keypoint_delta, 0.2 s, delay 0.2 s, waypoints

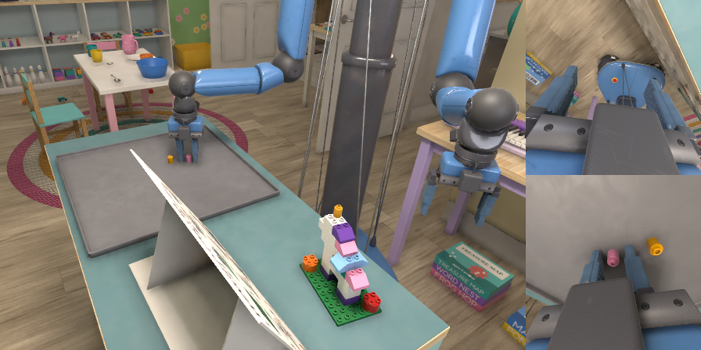R -201 571 1004, 1 100 0, -100 1 -4, 31. L 403 459 617, 0 100 0, -96 0 29, 94. Base. Camera 1394, 2 53 85, 100 -4 0

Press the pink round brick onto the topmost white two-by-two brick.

R500500500469501498531500501 L501500500 B500500500
